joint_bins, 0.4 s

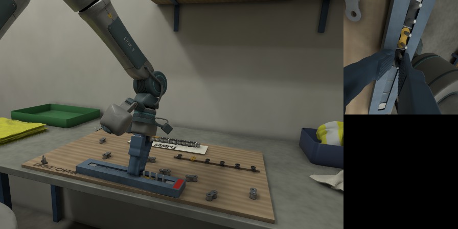R joints 41 27 111 -11 61 -112, 327 -308 47, -34 8 -94, -92 19 35, 13. Torso joints 64. Base. Camera -247 -481 345, 97 13 -22, 14 -99 5

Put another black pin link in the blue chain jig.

129 127 129 128 128 127 37 128 128 128 128
